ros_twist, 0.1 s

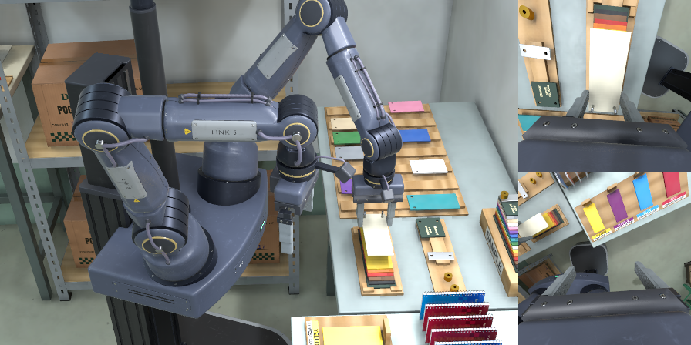R 358 -227 313, 0 0 -100, 0 -100 0, 110. L 439 114 60, 0 0 -100, -94 -34 0, 57. Base. Camera 651 -1148 1170, -29 74 -61, 94 34 -4

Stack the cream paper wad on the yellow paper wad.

right_twist: {linear: {x: 0.000, y: 0.000, z: 0.000}, angular: {x: 0.00, y: 0.00, z: 0.00}}
right_gripper: {position: 0.110}
left_twist: {linear: {x: 0.000, y: -0.004, z: -0.086}, angular: {x: 0.00, y: 0.00, z: 0.00}}
left_gripper: {position: 0.047}
cmd_vel: {linear: {x: 0.000, y: 0.000}, angular: {z: 0.00}}
